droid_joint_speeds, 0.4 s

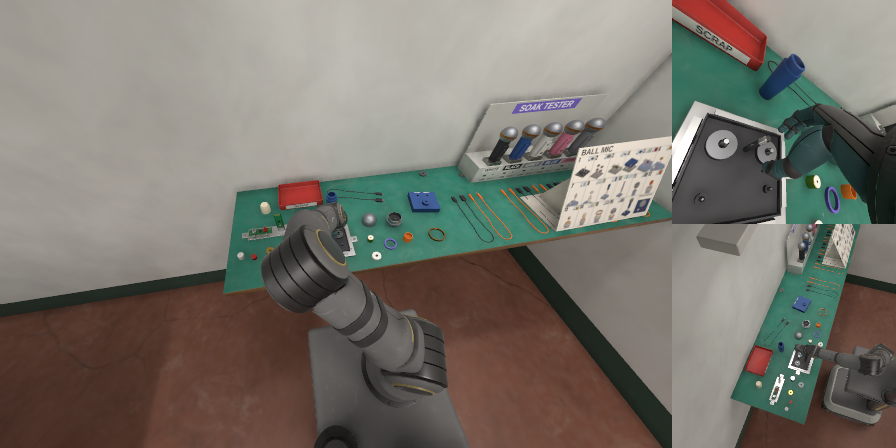R joints -68 40 -60 120 26 14 27, 493 47 829, -2 0 -100, 87 -49 -1, 46, tips 12 11 105, 20 70 105, 5 69 105. Torso joints 495. Base. Camera 15 145 1461, 62 -12 -78, -18 -98 0

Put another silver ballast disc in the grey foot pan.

[-0.13, -0.55, 0.12, 0.10, -0.31, -0.13, -0.51, 0.45, 0.000, 0.000, 0.000, 0.000, -0.004, 0.000, 0.000, -0.002, 0.000, 0.000, 0.000, 0.000, 0.000]
